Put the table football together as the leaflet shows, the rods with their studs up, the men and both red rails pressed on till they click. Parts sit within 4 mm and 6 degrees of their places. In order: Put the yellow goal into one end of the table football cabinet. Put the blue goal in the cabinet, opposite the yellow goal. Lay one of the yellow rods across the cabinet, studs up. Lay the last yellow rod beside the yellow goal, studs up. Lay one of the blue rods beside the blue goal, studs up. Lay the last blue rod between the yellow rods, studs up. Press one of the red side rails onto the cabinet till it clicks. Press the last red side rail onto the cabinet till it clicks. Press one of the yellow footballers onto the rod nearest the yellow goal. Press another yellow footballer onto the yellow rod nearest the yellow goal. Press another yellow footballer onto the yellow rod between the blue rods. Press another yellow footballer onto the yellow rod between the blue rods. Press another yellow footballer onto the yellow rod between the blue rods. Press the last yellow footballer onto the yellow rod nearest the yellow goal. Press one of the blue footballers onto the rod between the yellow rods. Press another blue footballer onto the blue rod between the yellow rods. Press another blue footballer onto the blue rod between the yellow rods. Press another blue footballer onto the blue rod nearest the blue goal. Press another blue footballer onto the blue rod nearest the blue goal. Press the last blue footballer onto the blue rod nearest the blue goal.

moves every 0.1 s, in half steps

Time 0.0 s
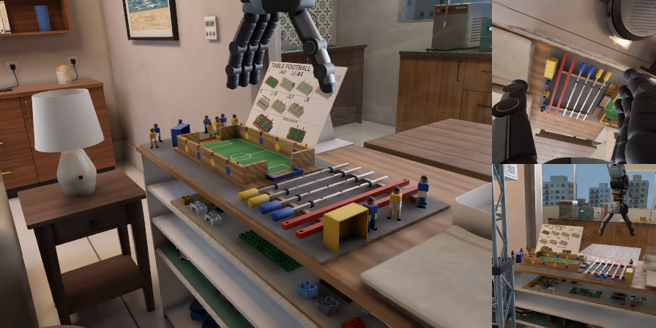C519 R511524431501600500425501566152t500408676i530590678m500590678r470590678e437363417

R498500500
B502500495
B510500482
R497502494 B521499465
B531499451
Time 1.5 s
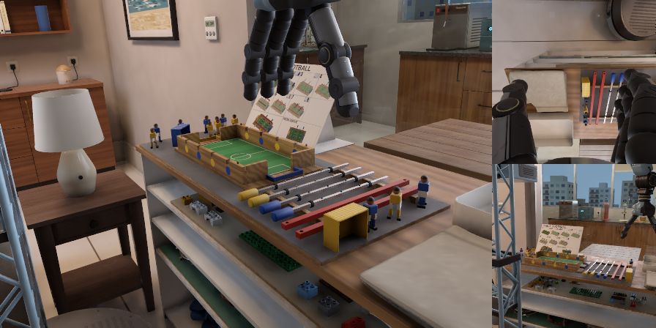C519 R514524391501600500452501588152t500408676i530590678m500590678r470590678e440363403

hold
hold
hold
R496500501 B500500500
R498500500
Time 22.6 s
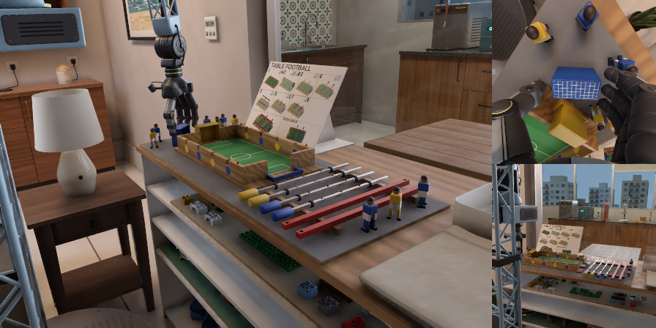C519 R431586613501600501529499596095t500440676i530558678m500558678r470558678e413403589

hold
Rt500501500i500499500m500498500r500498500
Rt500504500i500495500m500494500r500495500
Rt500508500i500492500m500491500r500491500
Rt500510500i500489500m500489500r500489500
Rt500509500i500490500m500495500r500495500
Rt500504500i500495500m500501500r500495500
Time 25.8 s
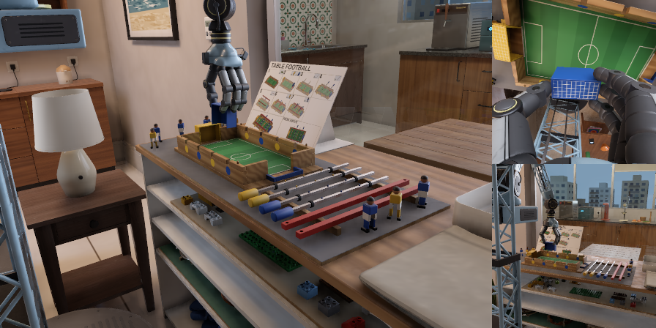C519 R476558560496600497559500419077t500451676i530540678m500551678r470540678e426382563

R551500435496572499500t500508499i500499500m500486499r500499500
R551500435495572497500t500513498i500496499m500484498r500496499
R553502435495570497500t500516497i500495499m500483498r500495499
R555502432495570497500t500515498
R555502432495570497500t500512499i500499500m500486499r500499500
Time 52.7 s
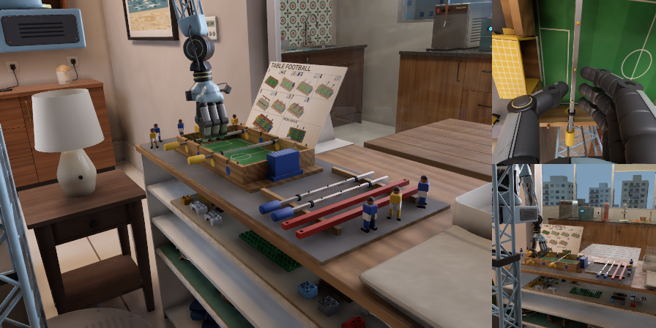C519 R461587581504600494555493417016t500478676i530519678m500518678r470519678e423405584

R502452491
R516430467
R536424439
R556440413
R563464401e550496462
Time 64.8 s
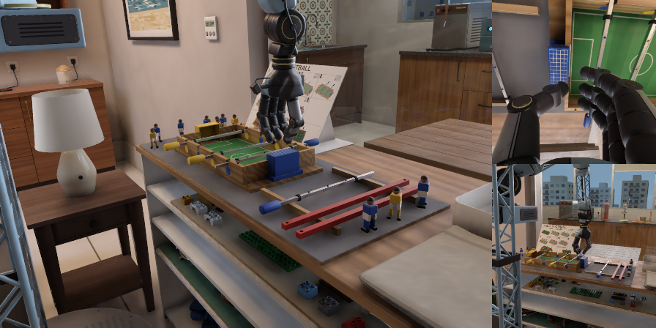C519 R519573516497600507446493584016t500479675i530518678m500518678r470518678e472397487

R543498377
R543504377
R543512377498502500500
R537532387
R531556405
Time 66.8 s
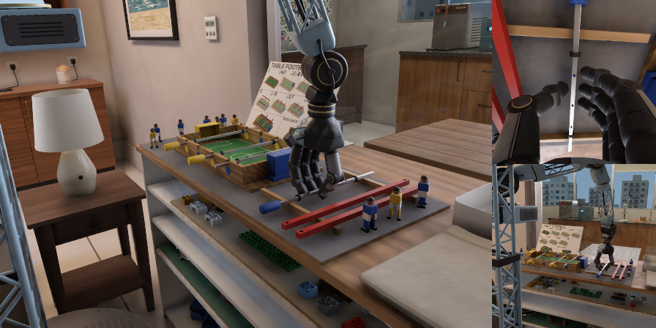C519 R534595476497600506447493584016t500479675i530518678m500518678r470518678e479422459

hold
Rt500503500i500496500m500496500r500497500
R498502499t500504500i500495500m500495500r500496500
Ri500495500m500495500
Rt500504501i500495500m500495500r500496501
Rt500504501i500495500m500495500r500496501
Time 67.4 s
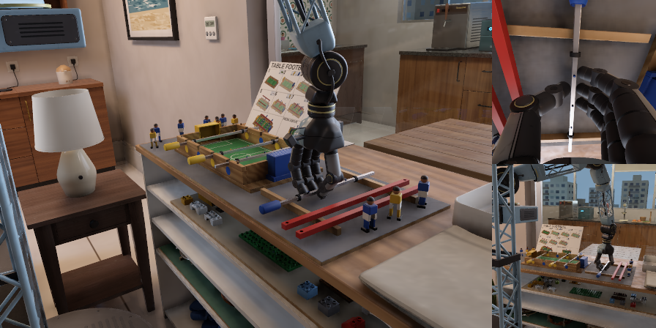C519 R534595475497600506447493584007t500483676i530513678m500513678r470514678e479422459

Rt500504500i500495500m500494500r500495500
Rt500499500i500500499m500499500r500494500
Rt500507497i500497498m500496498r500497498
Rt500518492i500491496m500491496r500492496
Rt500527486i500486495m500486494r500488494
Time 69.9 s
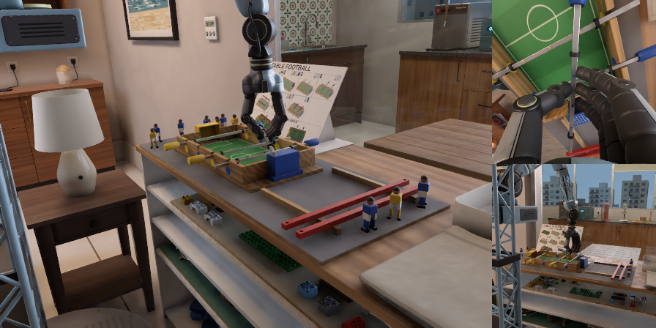C519 R505575536502600498600498500002t500486675i530510678m500510678r470511678e459396538

R463502572499570496500
R462504576499568496500
R460504578499566496500
R458504579499566496500e424550629
R459508581499562494500e420556624
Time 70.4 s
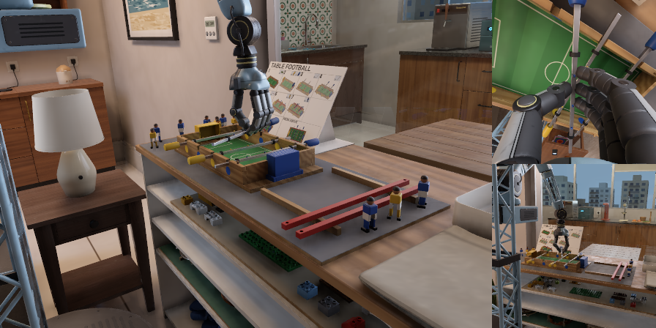C519 R495576556503600496581496441002t500486675i530510678m500510678r470511678e442399565

R457514583500556494500e422562613
R464522569501544496500e440564590
R476528543501530498500e469564564
R490526517501516498500e492556539
Re504542522
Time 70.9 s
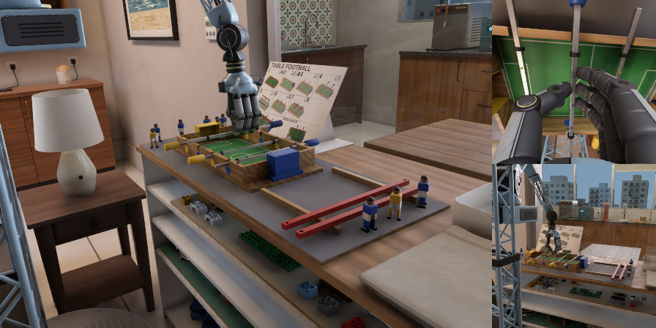C519 R488581571504600495555493417002t500486675i530510678m500510678r470511678e429407582

R498504499500502500500
R498500499
hold
hold
R497504495501500498500
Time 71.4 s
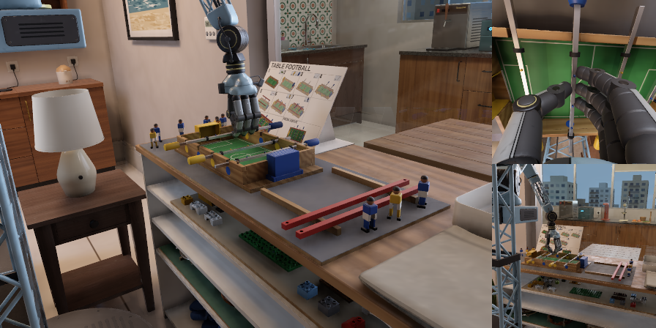C519 R488582572504600494554493416002t500486675i530510678m500510678r470511678e428408583

R495506497503502497500
R495508497
R497506497
R498508499
R498512499
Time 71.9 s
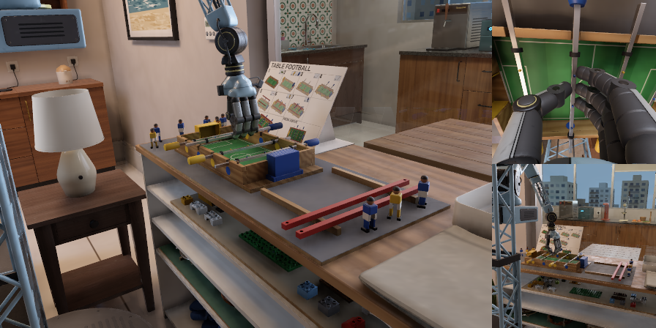C519 R487583571505600495553494416002t500486675i530510678m500510678r470511678e430408581

R498514499
R498516499
R498514499
R497514497
R499510496
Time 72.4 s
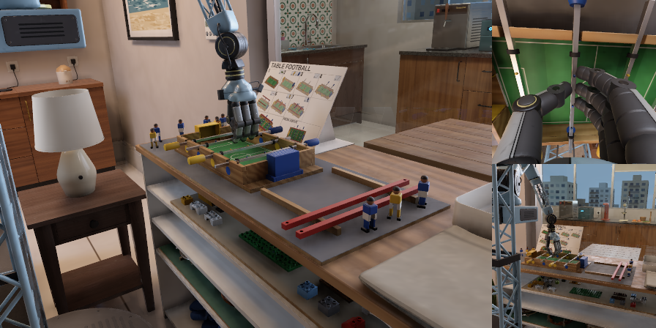C519 R487587572505600495553493416002t500486675i530510678m500510678r470511678e432410581

R497508497
R498504499t500526487i500485493m500483492
hold
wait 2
R498502499t500514494i500492497m500491496r500493497
Rt500501500i500499500m500499500r500499500
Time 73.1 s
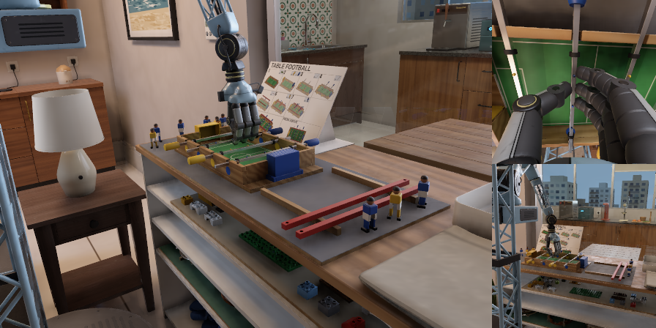C519 R487588571505600495553494416002t500485676i530510678m500510678r470511678e433411581

Rt500499500i500501500m500501500r500501500
hold
Rt500500499i500501499m500501499r500501499
Rt500500499
Rt500496499i500505500m500505500r500505500
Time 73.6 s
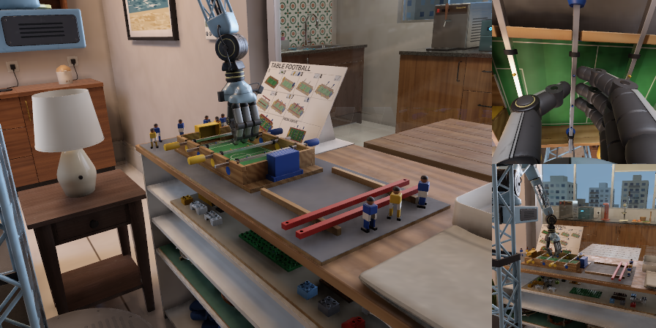C519 R487588571505600495553494416007t500483676i530512678m500512678r470513678e433411581

Rt500491499i500509500m500510500r500509500
Rt500492500m500509500
Rt500496500m500505500
Rt500500501
hold
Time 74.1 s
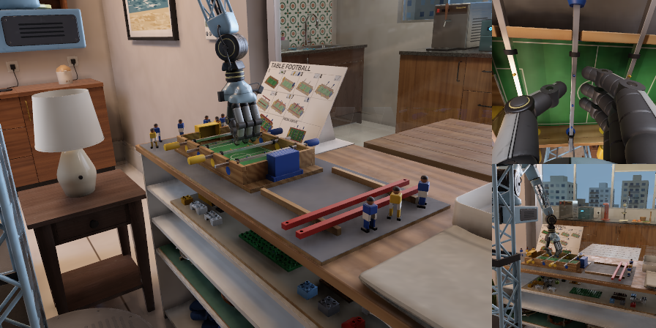C519 R487587571505600495553494416023t500476675i530521678m500521678r470521678e433411581

R497488497
R499462496
R507436480
R522422451
R541428419
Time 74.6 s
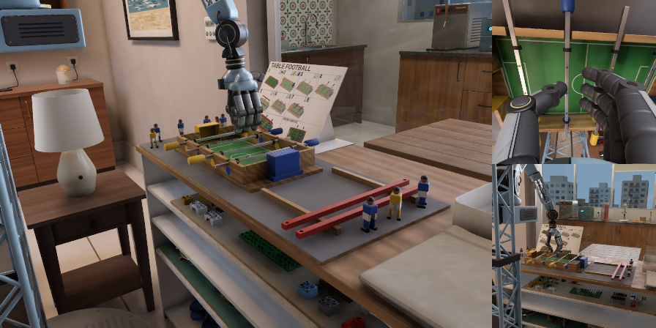C519 R489575567505600496553493416022t500476676i530521678m500521678r470522678e430402577

R554450397
R560472388498500500500
R561488383
R560496381e570534459
R562500381
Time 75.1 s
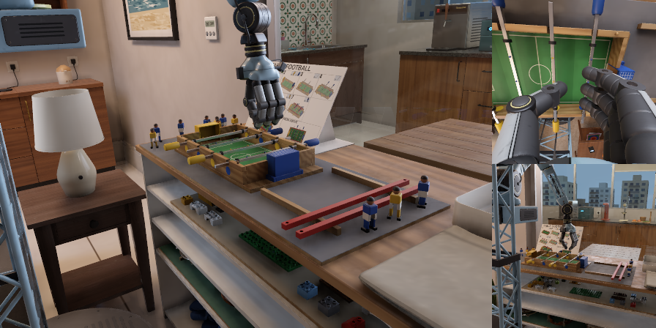C519 R505567538505600495553493416022t500476676i530521678m500521678r470522678e444396560

R563502383
R561502383
R560500381
R560500381e560552460
R561502383498500499500e557558463
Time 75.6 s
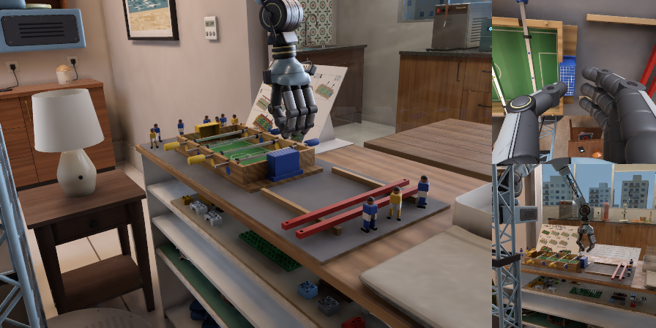C519 R522567507505600495553493416022t500476676i530521678m500521678r470522678e460400541

R561504385e557558456
R561502383e556560453
R560506381e556566453
R559514386e557574448
R559524386e556580444
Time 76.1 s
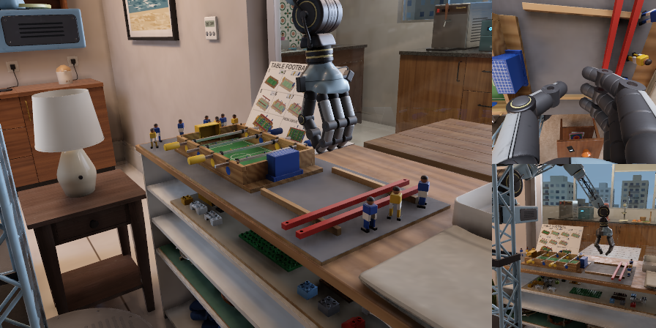C519 R539569477504600494554492416022t500476676i530521678m500521678r470522678e473409524

R554544395e556596446
R545570412
R529580443
R511572472
R500548494
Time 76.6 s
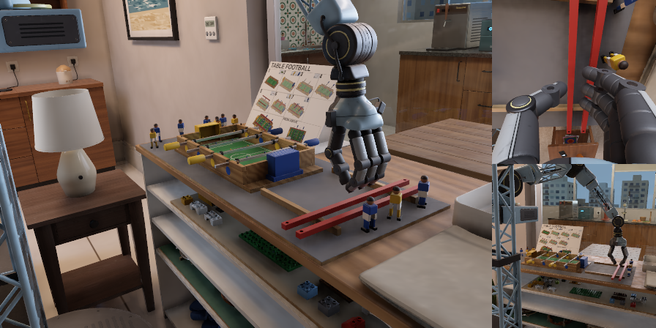C519 R550585457504600494554492416022t500476676i530521678m500521678r470522678e484427508

R497522503
hold
hold
hold
hold
hold
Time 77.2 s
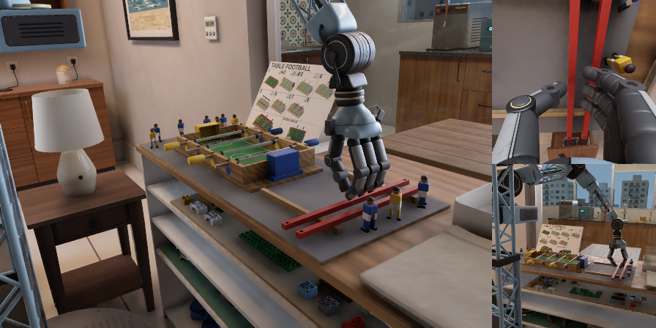C519 R550587457505600493553492416022t500476676i530521678m500521678r470522678e484429508

hold
hold
R496516501
R494532501
R496538501
R498532499
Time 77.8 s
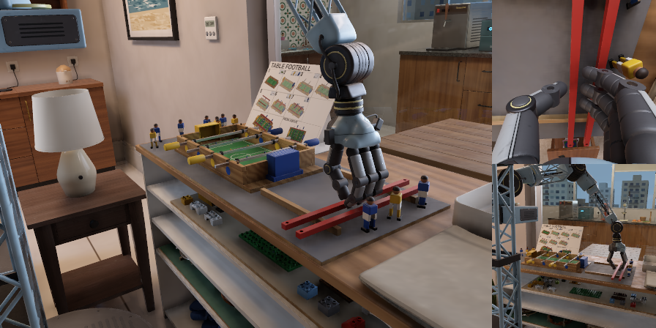C519 R549593458505600493553492416022t500476676i530521678m500521678r470522678e485432507

R498518499
R498506499500500498500
hold
hold
R498500499500500500500t500502500i500499500m500498500r500499500
Rt500506500i500495500m500495500r500496500
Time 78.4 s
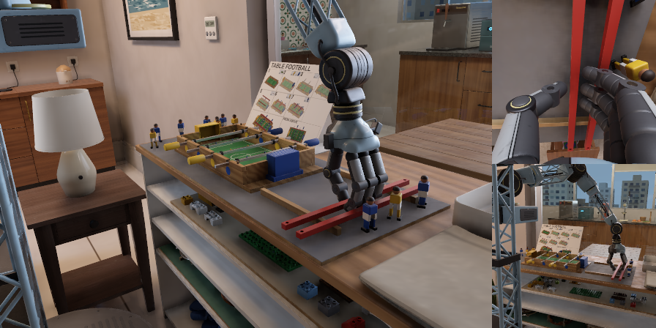C519 R549595458505600493553491416021t500477676i530521678m500521678r470522678e486434507

Rm500495500
Rt500506500i500495500m500495500r500496500
Rt500506500i500495500m500495500r500495500
Rt500501500i500499500m500499500
Rt500502499m500498499r500501500
Rt500514494i500493498m500492497r500495498
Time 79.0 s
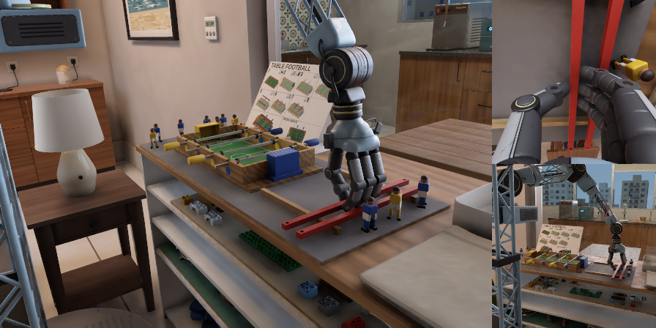C519 R549595458505600493553491416012t500482677i530516678m500516679r470517678e486434507

Rt500527487i500486495m500486494r500488495
Rt500534481i500481492m500481492r500482493
R498496499m500481492r500482492
R498476499500496500500m500480491r500482492
R494450501500490500500
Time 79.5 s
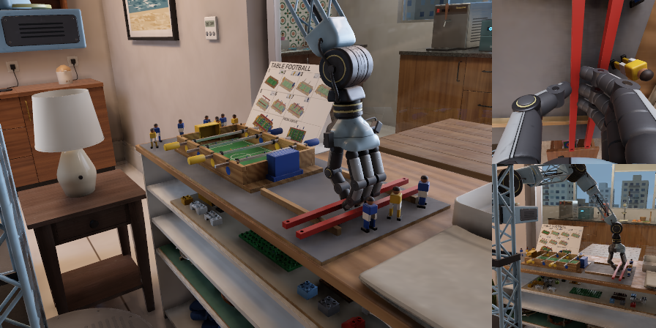C519 R549593458505600493554491417007t500485675i530515678m500515678r470516678e485432507

R476426519500480500500m500480492
R454418539500472502500e473436540
R434430558502468501500e468436545
R421454570502464501500e468444543
R414476576501460504500e472456534
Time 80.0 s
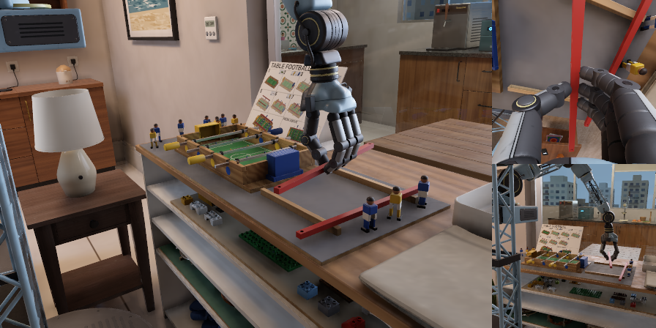C519 R537575470507600495574492433007t500485675i530515678m500515678r470516678e476409511

R412486576501458504500e476464529
R413496578503458503500
R413500578502456501500
R414502576502454501500
R414502576502454501500
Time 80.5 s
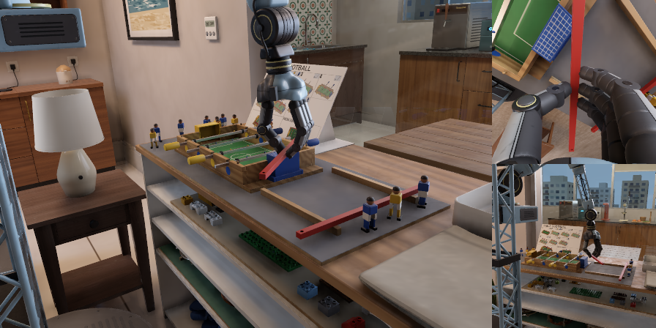C519 R515573491507600498594492468007t500485675i530515678m500515678r470516678e468394507

R414504576502454501500
R412504576502454501500
R414502576502454501500
R412504576502454500500
R412504576502456500500
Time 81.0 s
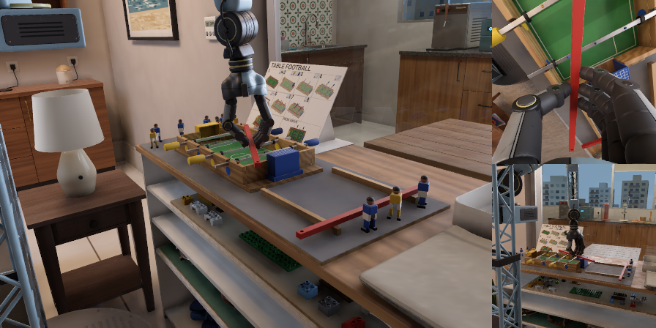C519 R493573512508600501599492510007t500485675i530515678m500515678r470516678e465389503

R412504576500458500500
R411506579500462500500
R409508581502464500500
R412512576502468500500
R419518570502472500500e500530579
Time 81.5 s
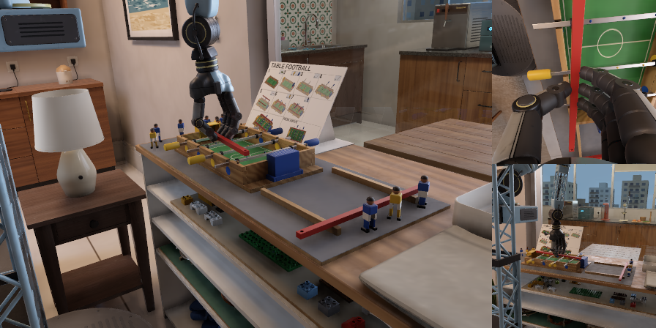C519 R470574533508600504590491544007t500485675i530515678m500515678r470516678e464389514

R437528553500478500500e507538566
R462532530500486500500
R484522510
R494510500i500481491
hold
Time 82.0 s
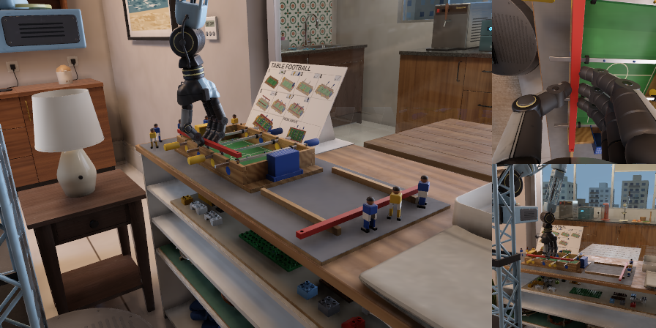C519 R461579542508600505584491553007t500485675i530515678m500515678r470516678e466396520

hold
hold
hold
R497502495
hold
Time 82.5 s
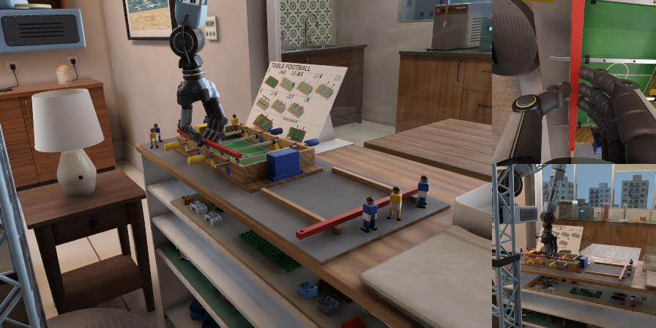C519 R461579542508600505584491553007t500485675i530515678m500515678r470516678e466396520

hold
R497504497
hold
hold
R497502497501500498500
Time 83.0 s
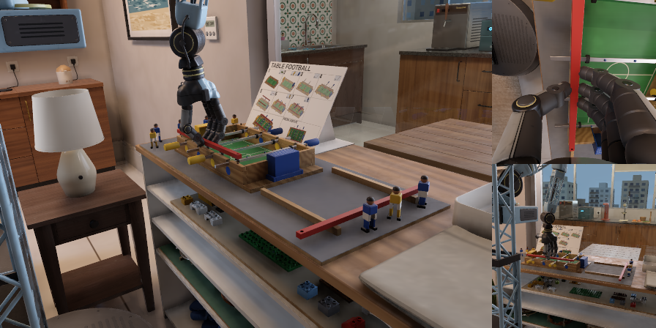C519 R462580542508600505584490553007t500485675i530515678m500515678r470516678e467396519

R497504497503502495500
R497506495503502495500
R499508496501502498500
R498508499
R498508499
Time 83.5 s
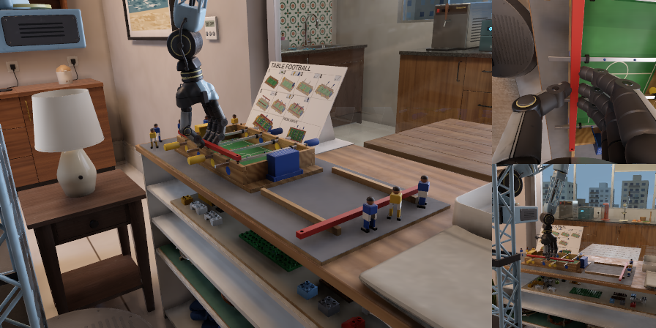C519 R462581542510599507585488552007t500485675i530515678m500515678r470516678e469398516

R497510497
R497510497
R498510499
R498510499
hold
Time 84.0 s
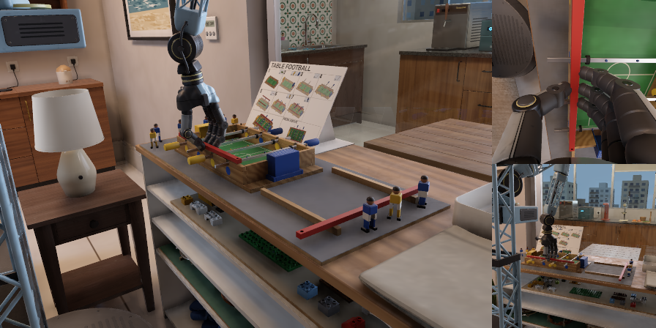C519 R462583542510599507585488552007t500485675i530515678m500515678r470516678e470401516

hold
hold
R495506497
R495508497
R497510497
R497512497t500531483m500480491r500482492
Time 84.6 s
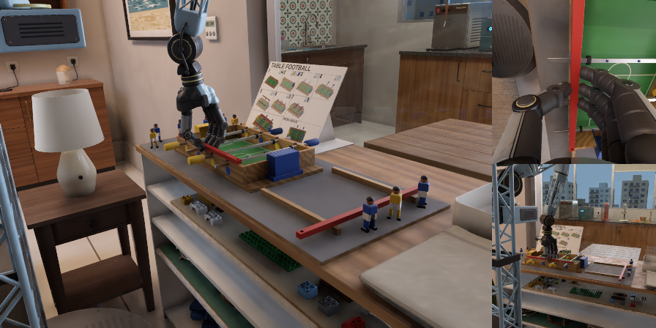C519 R462583541510599507585488552007t500485675i530515678m500515678r470516678e471401516

R497514497
R497516497
R497518497
R497520497t500532482i500482493m500481492r500482493
R497520497
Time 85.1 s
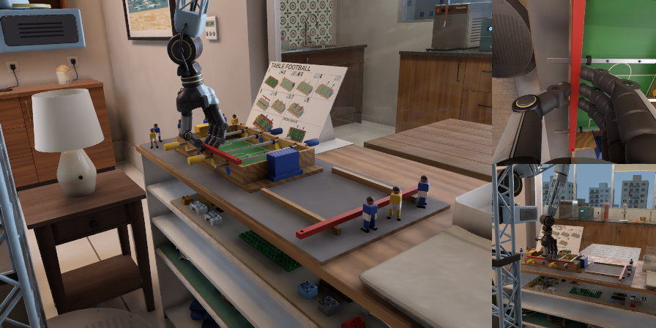C519 R462584541511599507584487552007t500485675i530515677m500516678r470516677e471402516

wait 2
R498516499t500517493i500491497m500490497r500491497
R498512499t500499500i500499500m500499500r500499500
R497510497i500501500m500501500r500501500
R497508497
R497504497t500500499
